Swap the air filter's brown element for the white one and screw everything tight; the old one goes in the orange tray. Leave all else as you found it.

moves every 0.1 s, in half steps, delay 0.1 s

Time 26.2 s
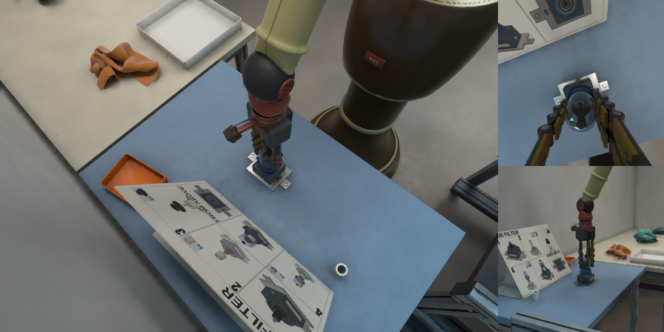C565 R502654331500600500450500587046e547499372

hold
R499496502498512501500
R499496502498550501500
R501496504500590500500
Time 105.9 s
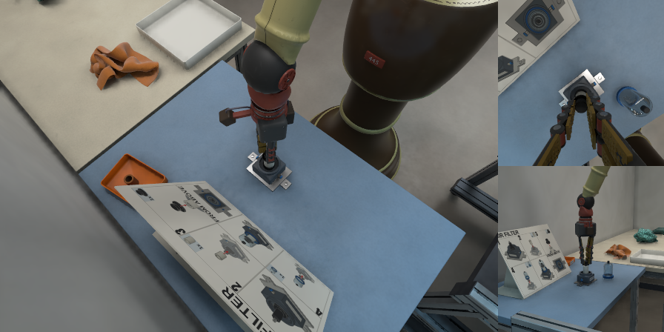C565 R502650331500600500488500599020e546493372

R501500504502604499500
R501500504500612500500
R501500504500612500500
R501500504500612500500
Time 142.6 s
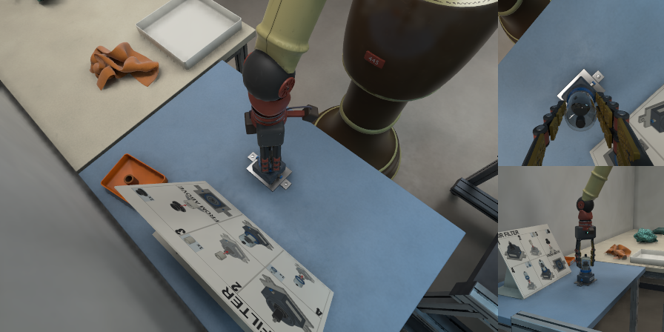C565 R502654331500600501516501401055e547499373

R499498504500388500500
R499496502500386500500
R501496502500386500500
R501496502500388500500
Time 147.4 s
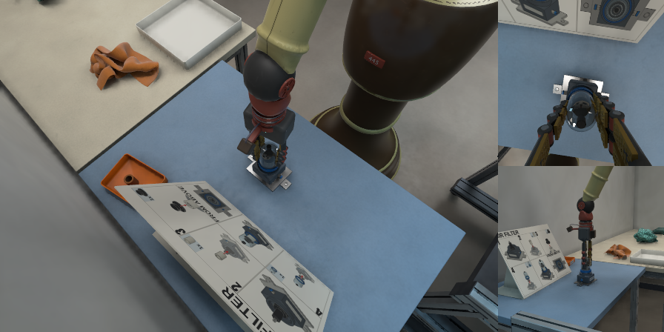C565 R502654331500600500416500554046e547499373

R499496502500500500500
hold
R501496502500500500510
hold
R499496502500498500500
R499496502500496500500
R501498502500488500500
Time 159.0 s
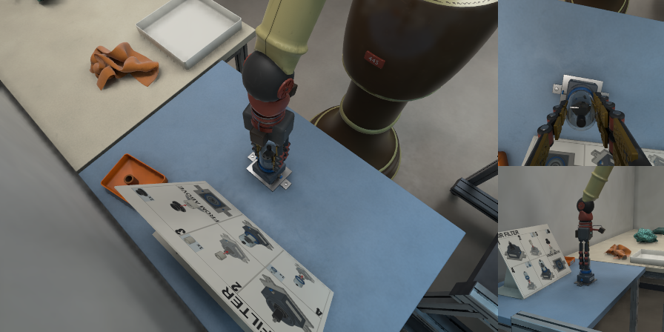C565 R502655331500600500579500439046e547500373

R503498503502612499500
R502498501502612499500
R502498501502612499500
R502498501502614499500
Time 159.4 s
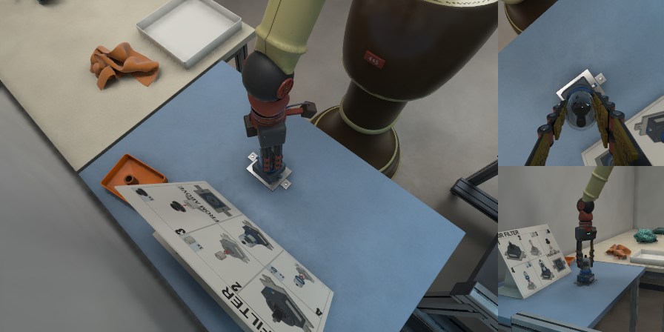C565 R502655331500600500509500400046e547500373

R502498501502610499500
R502498501502598499500
R502498501502582499500
R502498501502564499500
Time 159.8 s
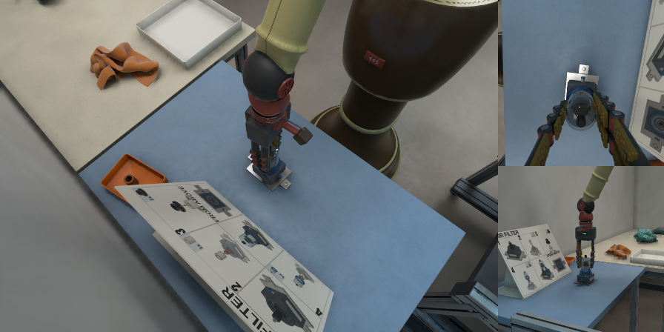C565 R502655331500600500436500423046e547500373

R502498501500550500500
R502498501500536500500
R501498502499526498500
R501498502499514498500
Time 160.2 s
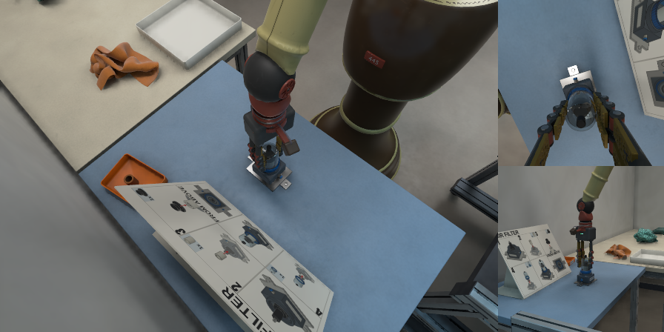C565 R502655331499600500413500451046e547500373

R501498502500508500500
hold
hold
R501498504500504500524
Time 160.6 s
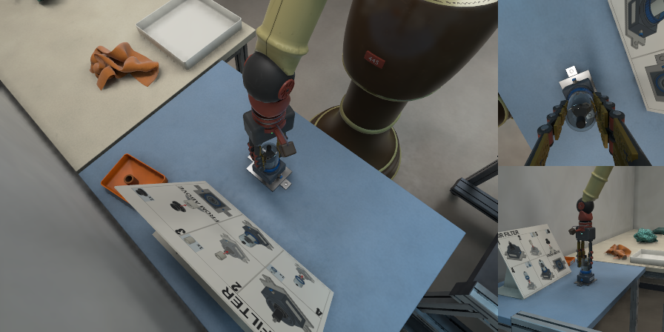C565 R502655331500600500410500456046e547500373

hold
hold
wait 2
R501492502
R500472500
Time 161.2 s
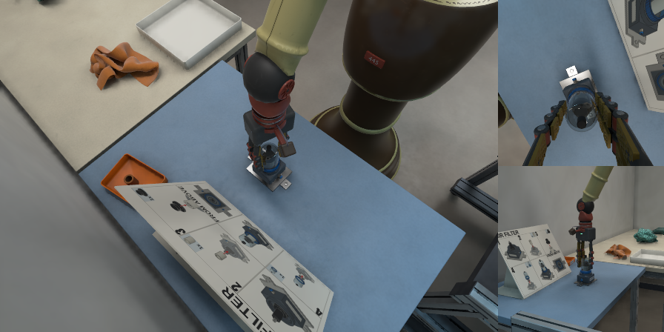C565 R502655331500600500410500457056e547500373

R500450500500500500540
R499428502498498501540
R499416502498496501540
R501410504495488506540
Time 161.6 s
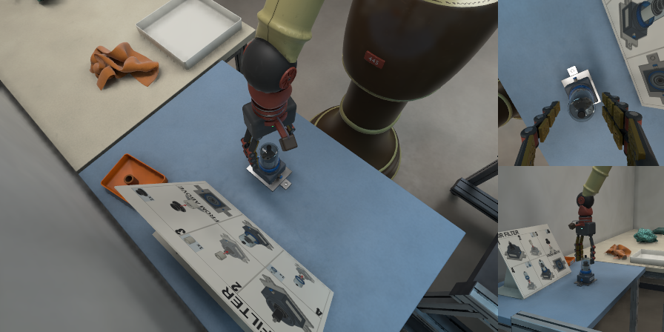C565 R502647331500600500410500457080e550494376

R504412505493480510540
R515426516489474514535
R525444528490474515500
R536462537490474517500
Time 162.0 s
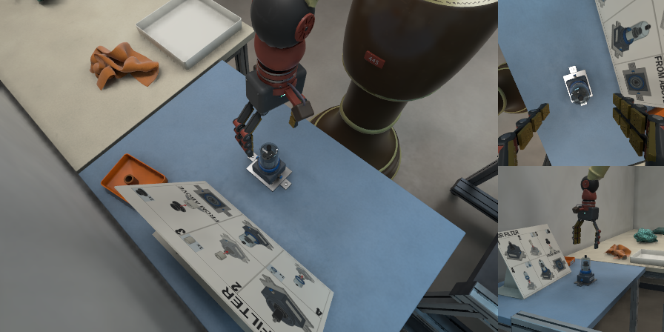C565 R503629332493600494416491446115e559481384

R541472542489476518500
R545476547489476520500
R543478548489476518500
R536482539492480515500
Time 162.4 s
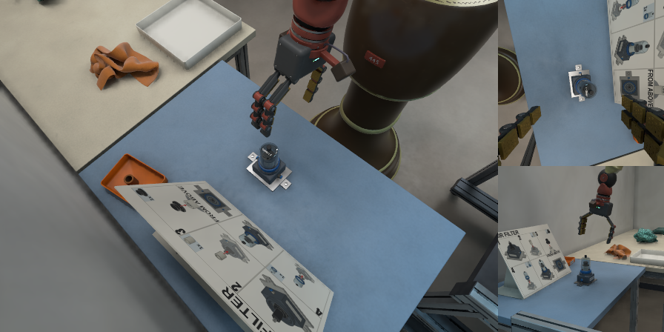C565 R512623340481597484430475433132e571472395

R525488530495486510500
R513494515497492505500
R504496505
hold
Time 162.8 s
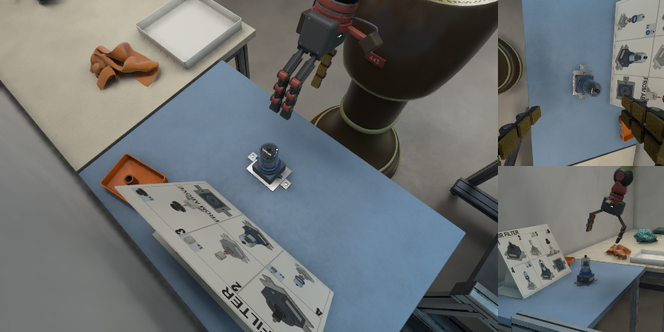C565 R518620346475594476441466427132e577468401

hold
hold
hold
hold
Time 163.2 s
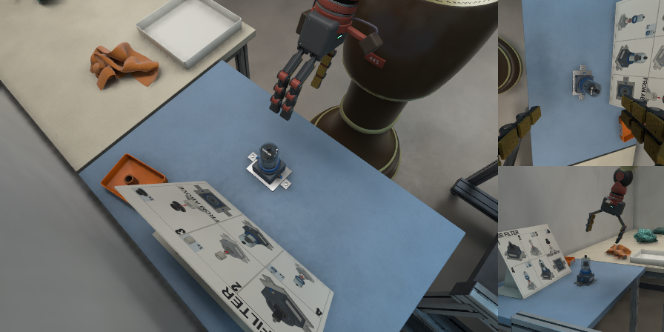C565 R518621345475594477441466427132e577468401

hold
hold
hold
hold
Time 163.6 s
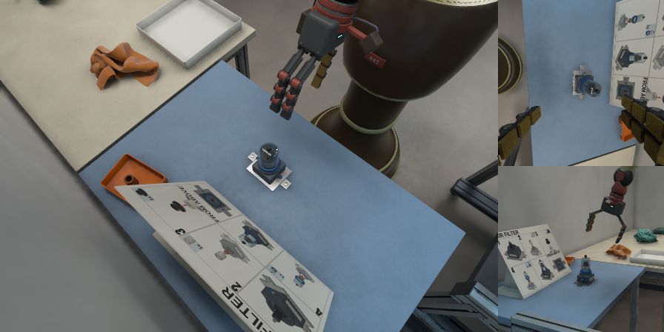C565 R518620345475594477441466427132e577468401

hold
hold
hold
hold
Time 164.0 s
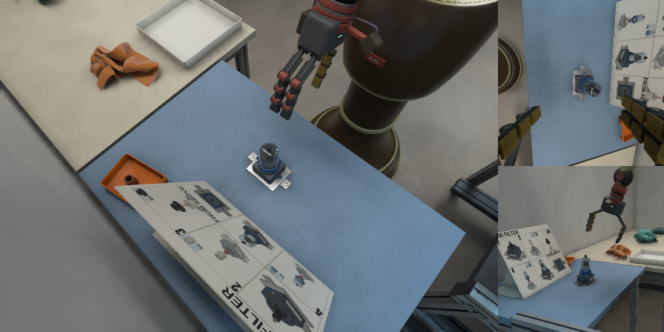C565 R518620345475594477441466427132e577468401

done
